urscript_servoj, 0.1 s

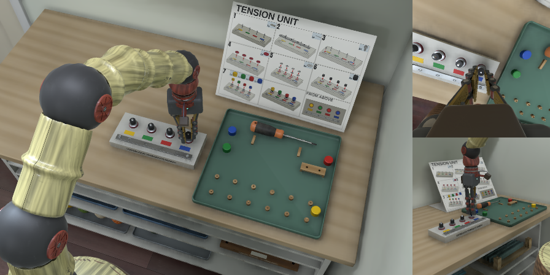R joints -11 14 31 88 0 47 -28, 594 115 68, -1 0 -100, 63 -77 -1, 16. Torso joints 141. Camera 35 -401 1153, 44 35 -83, 60 -80 -3
servoj([-0.1976, 0.2380, 0.5450, 1.5344, 0.0064, 0.8241, -0.4911])
rq_move(224)
set_torso([0.141])

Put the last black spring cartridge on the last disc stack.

servoj([-0.1961, 0.2425, 0.5490, 1.5345, 0.0067, 0.8147, -0.4930])
rq_move(237)
